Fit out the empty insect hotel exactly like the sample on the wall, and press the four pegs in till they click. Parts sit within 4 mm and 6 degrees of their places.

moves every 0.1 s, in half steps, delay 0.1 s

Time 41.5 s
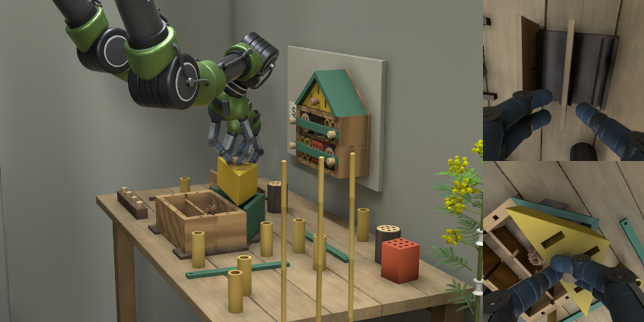C512 R494592684508600499599492487000t500492644i512497640m488516646e464540606 L498615757492600496592509538023t500521645i512481646m488481646e423534697

hold
Rt500520490m500467480
hold
hold
hold
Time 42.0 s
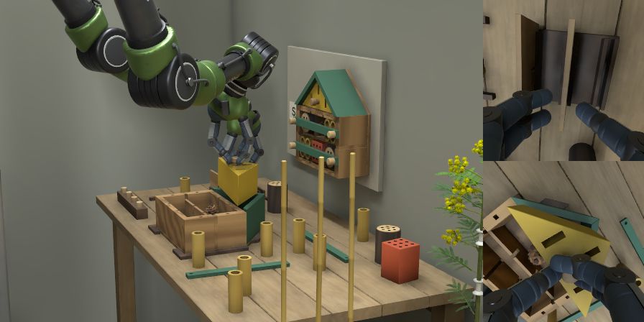C512 R494592684508600499599492487000t500492644i512496640m488516646e464540606 L498615756492600496592508539023t500521645i512481646m488481646e423534696

R500498496 L500496496
hold
hold
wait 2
R499498497500494500500i500491495
R498500499498482499500
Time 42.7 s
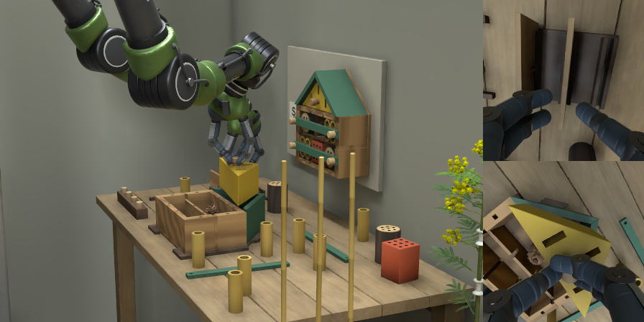C512 R494592683508600499599492487000t500491644i512496640m488516646e464540606 L498615756492600496592508539023t500521645i512481646m488481646e423534696

R498502499498478499500
hold
hold
Ri500491494m500468481
R499502497
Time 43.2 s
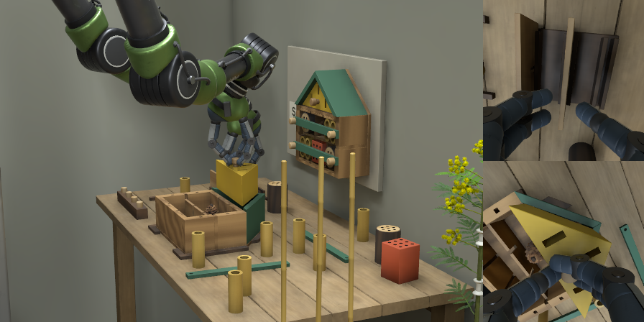C512 R494593684508600499600492497000t500491644i512496640m488515646e465539608 L498615756492600496592508539023t500521645i512481646m488481646e423534696

R499506497
R499510497
R499510497
R499498497t500520490i500490493
hold
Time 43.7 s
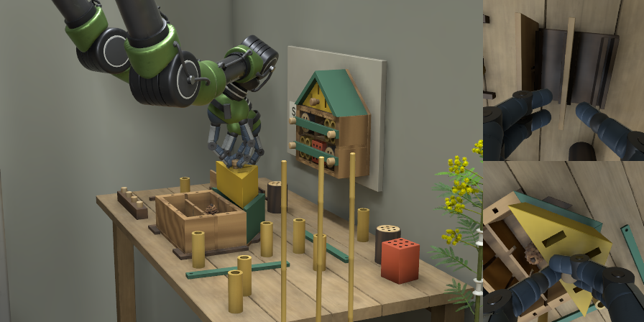C512 R494594683508600499600492498000t500491644i512496640m488515646e465539608 L498615756492600496592508539023t500521645i512481646m488481646e423534696

hold
hold
hold
hold
hold
R499490497
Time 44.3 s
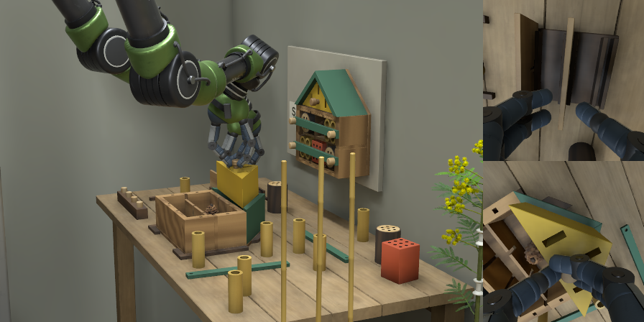C512 R494594684508600499600492497000t500491644i512496640m488515646e465539608 L498615756492600496592508539023t500521645i512481646m488481646e423534696

R499486497
R499484497
R499490497
hold
Ri500489492
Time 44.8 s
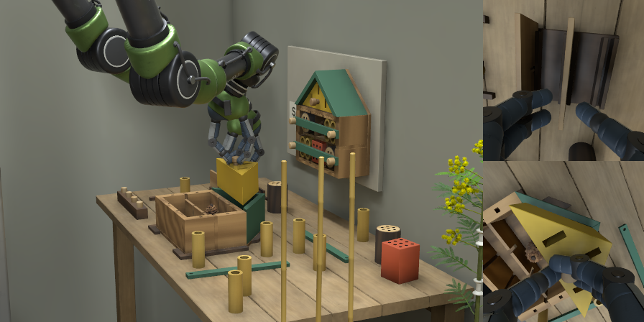C512 R494592683508600499600492497000t500491644i512495640m488515646e465539608 L498615756492600496592508539023t500521645i512481646m488481646e423534696

hold
hold
R497498498498498499500
R494500499495496497500
R494502499493496496500
hold
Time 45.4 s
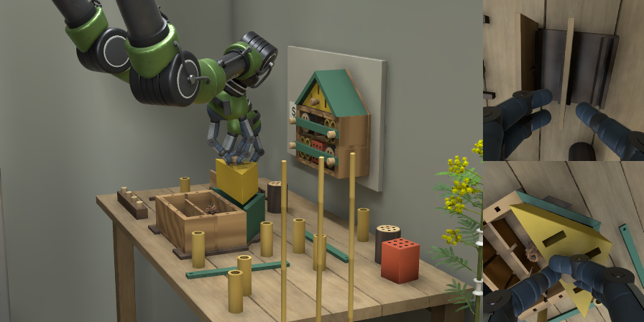C512 R494592684509600498600491499000t500491644i512495640m488515646e465539608 L498615756492600496592508539023t500521645i512481646m488481646e423534696

R497502498497498501500
R499506497498498503500
R501510498
R504512497498500503500
R503508499498500503500
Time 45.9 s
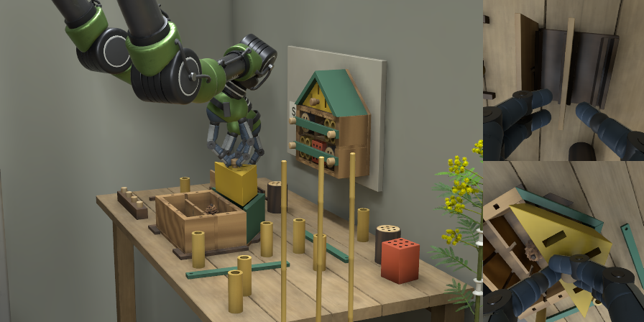C512 R494594684508600495600492500000t500491644i512495640m488515646e465538610 L498615756492600496592508539023t500521645i512481646m488481646e423534696

R501504498
hold
hold
hold
R499522497t500520491i500488492m500468482
R499546497
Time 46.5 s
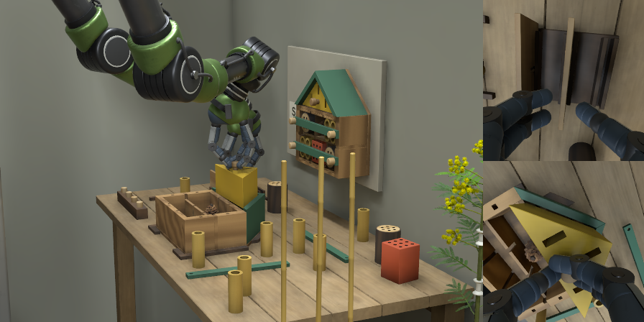C512 R494595684507600494600493500000t500491644i512495640m488515646e466537611 L498615756492600496592508539023t500521645i512481646m488481646e423534696

R499572497
R499582497t500521490i500493496
R498572495
R498554495
R500530496i500491495m500468482
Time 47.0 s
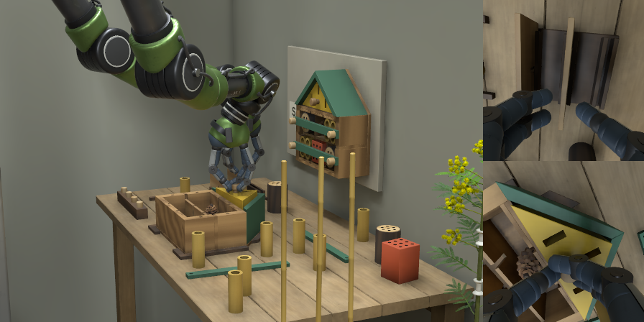C512 R494609684507600494600493500000t500491645i512495640m488515646e466537612 L498615756492600496592508539023t500521645i512481646m488481646e423534696

R499514497
hold
hold
hold
hold
Rt500517492i500493495m500475487 L497518496t500496500i500503500m500503500
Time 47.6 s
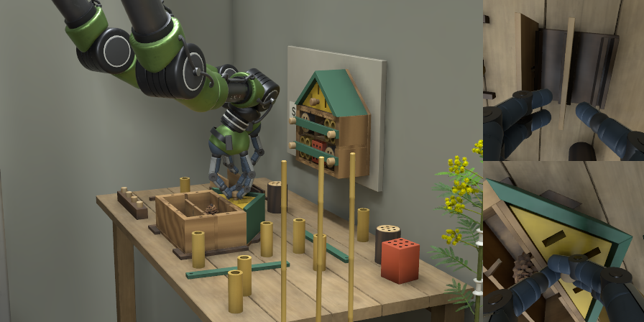C512 R494612684507600494600493500000t500491645i512494640m488515646e467536612 L498615756492600496592508539023t500521645i512481646m488481646e423534696

R499496497t500506498i500498499m500491497 L497536496t500495500i500504500m500504500
Rt500499500i500501500m500501500 L497536496
Rt500498500i500502500m500502500 Lt500495500i500504500m500504500
Rt500496500i500503500m500502499 Lt500495500i500504500m500504500
Rt500496500i500504500m500503499 Lt500495500i500504500
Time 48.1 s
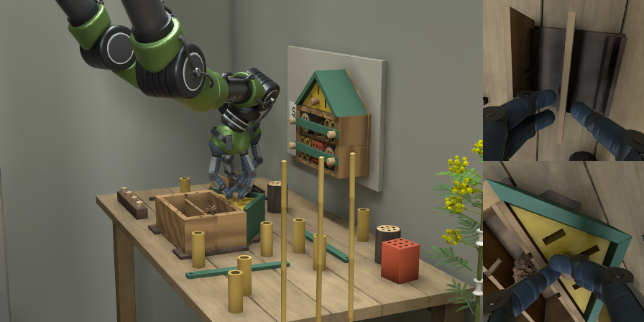C512 R494612684507600494600493500001t500489645i512496641m488518646e467536612 L498620756492600496592509539013t500515645i512485646m488485646e424532698

Rt500487500i500519504m500513500 L497498496t500495500i500504500m500504500
R499494497t500480500i500528505m500522500 Lt500495500i500504500m500504500
R499482497t500474500i500540505m500526500 Lt500495500i500504500m500504500
R500468496505498498500t500479500i500546501m500519500 Lt500501500i500502500m500504500
R503466490516494493500i500527501m500509500 Lt500489495i500508497m500508497
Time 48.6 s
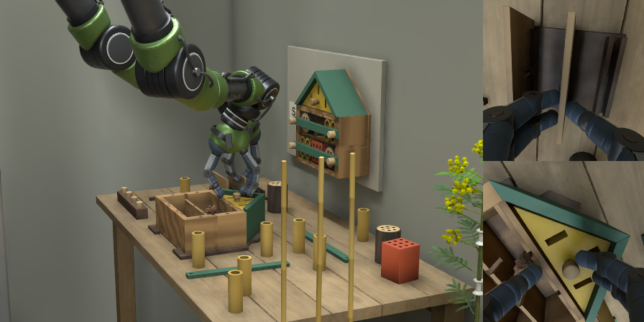C512 R494610684507600494600493500050t500466646i512527646m488540646e467536612 L498620756492600496592508539003t500509646i512489647m488489647e424532698

R507472483528490486500t500494500i500510500m500500501 Lt500478487i500517492m500516492
R513478477537486479500i500498501m500497500 Lt500469479i500523487m500522487
R518480471541482477500i500496501 L497494496t500472481
R530480464535474474500 L499484497t500472482i500523488m500523488
R538480457527468472500 L499472497t500473483
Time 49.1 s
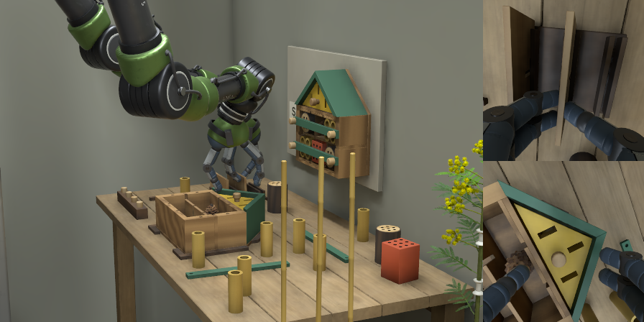C512 R497605681517597516598482506069t500457645i512544647m488543646e461543600 L497620756492600496592508539000t500507644i512490646m488490646e424532698

R546480450518464471500 L499458497
R551482446512460470500 L497446494500502500500
R555484444505460471500 L490432476500514500500
R558486441499458469500 L479422452499528502500
R561488440492458470500 L471424429501542503500
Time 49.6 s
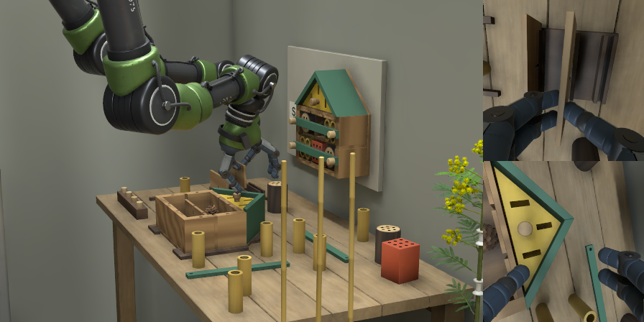C512 R507602672529590534588461528069t500457645i512543647m488542646e456548588 L497611755492600497593508535000t500507644i512490646m488490646e421535695

R562490439486458472500 L465436416501550503500
R562492439482458474500 L461450409500552500500
R564494440479458477500 L461462407500554500500
R564496440479458477500 L462470405499554502500i500524487
R566496441478458478500 L462476405499554502500
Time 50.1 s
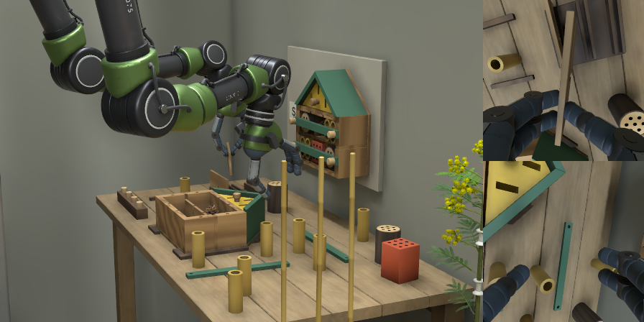C512 R520600660535587535567451556069t500457645i512543647m488542646e456548585 L490599738492600501600508502000t500507644i512490646m488490646e411543684

R564498440478458478500 L462480405499552502500
R565500438475458479500 L460484404499552502500
R564502440475458479500 L460486404499552502500
R564502440474460481500 L457490405499554502500
R564502440472460484500 L459492406500554500500
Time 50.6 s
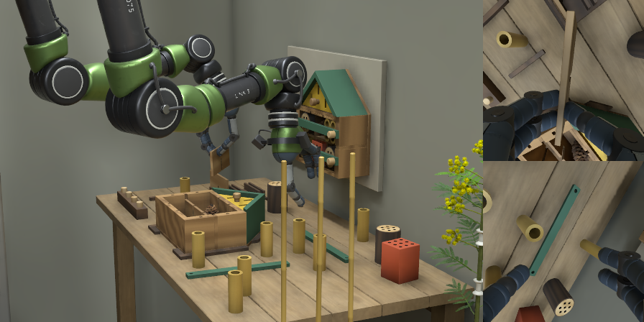C512 R534600648537587532539454580069t500457645i512543647m488542646e458548584 L483596719491600504594510466000t500507644i512490646m488490646e401548674

R564502440470460488500 L459496406500554500500t500474484m500524487
R563504441468458491500 L460498404500552500500
R562506443468458496500 L459500406499552502500
R564506444468458500500 L461504407499552502500
R561508445468460507500 L461506407500552500500
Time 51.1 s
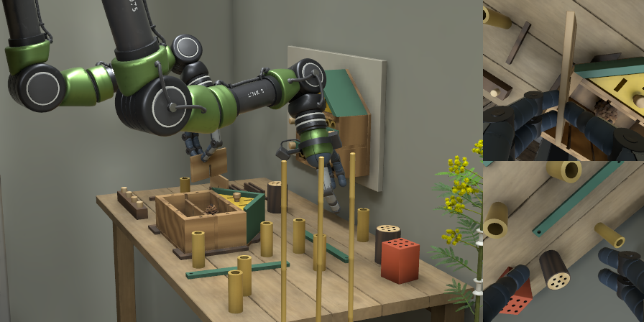C512 R547601636535590525510470595069t500457645i512543647m488542646e462547584 L475595700494599508575510434000t500507644i512490646m488490646e391550666

R560508446469460510500 L460510408500552500500
R556508449471462516500 L460514411500552500500
R555510451471460518500 L464520420500548500500
R556510453475460520500 L471524433500542500500
R554512452477460524500 L479520456500528500500
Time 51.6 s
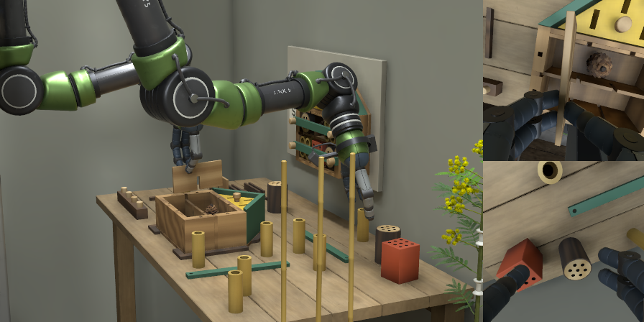C512 R559603626520597513484490598069t500457645i512543647m488542646e471544588 L468598682497599510547511412000t500507644i512490646m488490646e382550661

R553514454479462525500
R554518452482460524500
R552524453486460522500
R548534456489460515500 L498500499
R540540461493464508500
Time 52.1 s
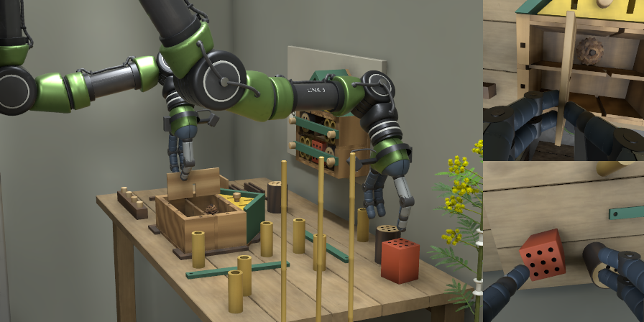C512 R570608616501600503458498591069t500457645i512543647m488542646e485537591 L466600678498599511539511408000t500507644i512490646m488490646e379550660

R525532473
R512518484500486500500
hold
R500500500501498498500
Lt500475485i500525486
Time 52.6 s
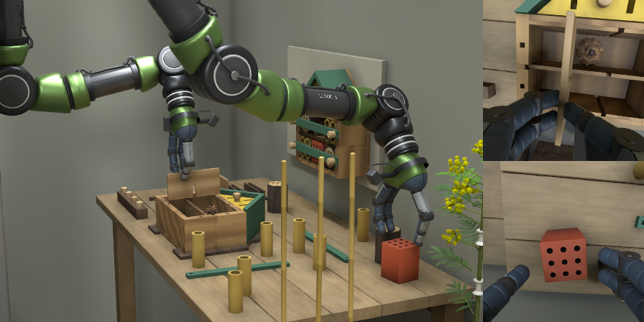C512 R575613612498600501446498584069t500457645i512543647m488542646e490535591 L466600678498599511539511408000t500507644i512490646m488490646e379550660

hold
hold
hold
R496496500 L497500501
hold
hold
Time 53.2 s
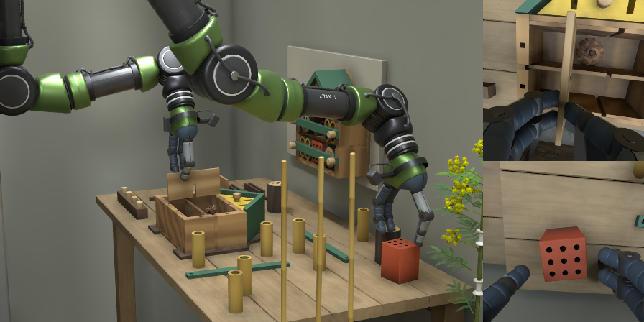C512 R575613612499600501446498584069t500457645i512543647m488542646e490535591 L467600678498599511539511408000t500507644i512491646m488490646e379550660

R497498501
hold
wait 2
L500498500498500503500
L502498501497500510500
L503498502496500511500
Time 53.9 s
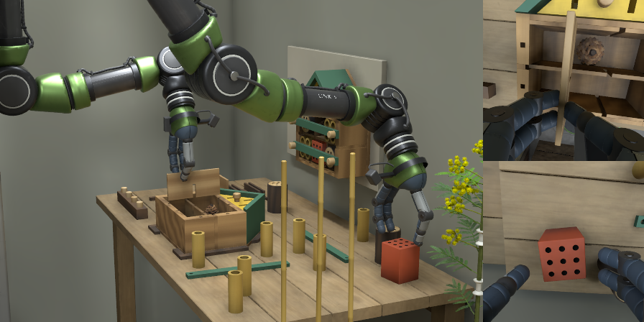C512 R575613612499600501446498584069t500457645i512543647m488542646e490535591 L466600678497599510539511408000t500507644i512491646m488490646e380550660

L502502501
L500504500
L498506499
L498506499
L500504500
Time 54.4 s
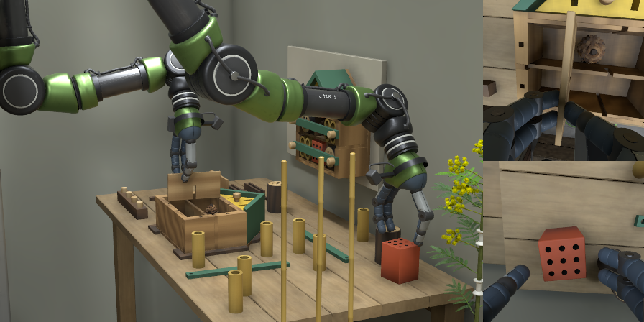C512 R575613613499600501446498584069t500457645i512543647m488542646e490535591 L467601679492599509538511408000t500507644i512491646m488490646e383550661

L502504501
hold
L500504500501500498500
L496504500503500495500
L494508499504500493500t500475486m500525486
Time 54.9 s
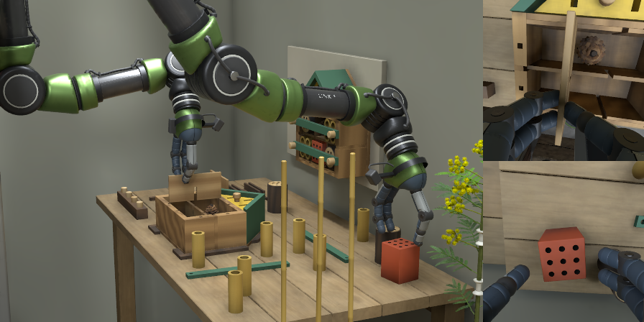C512 R575613612499600501446498584069t500457645i512543647m488542646e490535591 L467602679493599509538511408000t500507644i512491646m488490646e383550661

L498498499500500500500
L500496500500500500500
L502494501
hold
hold
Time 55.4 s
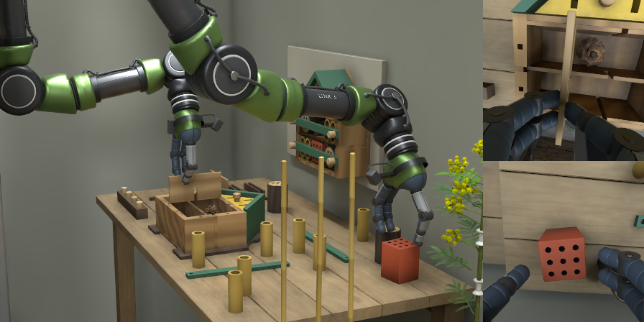C512 R575613613499600501446498584069t500457645i512543647m488542646e490535591 L467602679494599510538511408000t500507644i512491646m488491646e382550661

hold
L495490504501500498500
L491482511
L480482532502498497500
L466488552502498497500
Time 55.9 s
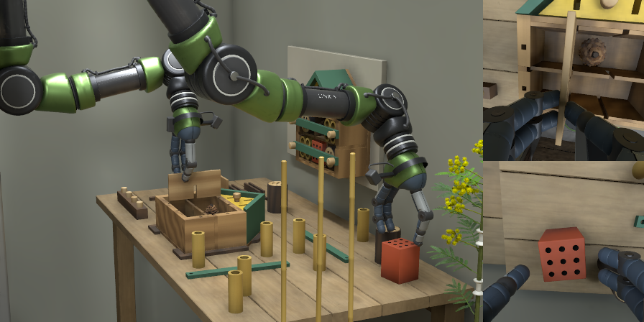C512 R575613612499600501446498584069t500457645i512543647m488542646e490535591 L467600680495599510539511408000t500507644i512491646m488491646e382550661

L457494565502498497500
L457498565502500497500
L464504551502500497500
L476508535
L487508518
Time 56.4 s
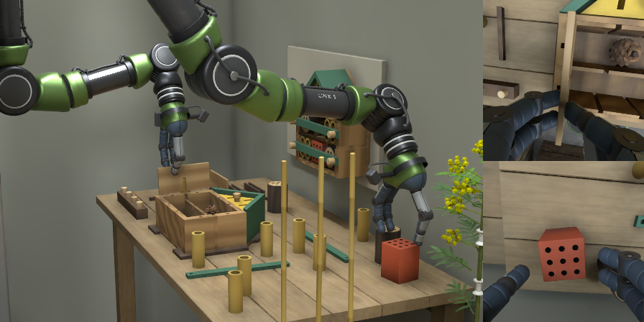C512 R575613613499600501446498584069t500457645i512543647m488542646e490535591 L460600691497599511540511409000t500507644i512491646m488491646e379550659

hold
hold
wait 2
L497500501
L497506501
L497510501
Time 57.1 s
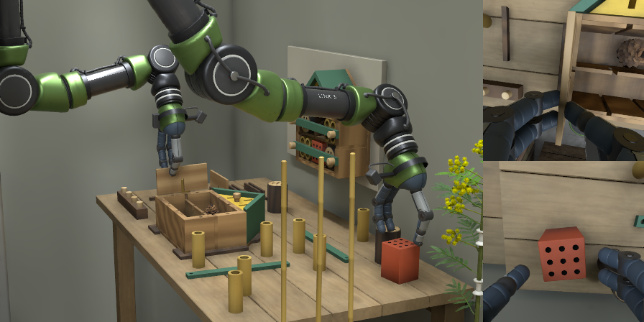C512 R575613612499600501446498584069t500457645i512543647m488542646e490535591 L459601693498599511540511409000t500507644i512491646m488491646e379550659

L498512499
L498512499
L498512499
L498498499
hold
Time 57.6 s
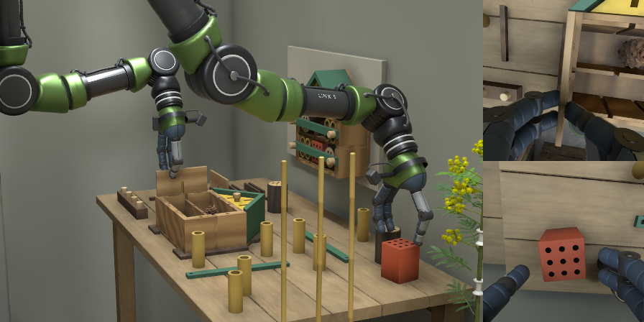C512 R575613612499600501446498584069t500457645i512543647m488542646e490535591 L459602693498599511540511409000t500507644i512491646m488491645e379550659

hold
hold
hold
hold
Lt500477487i500524486m500523487
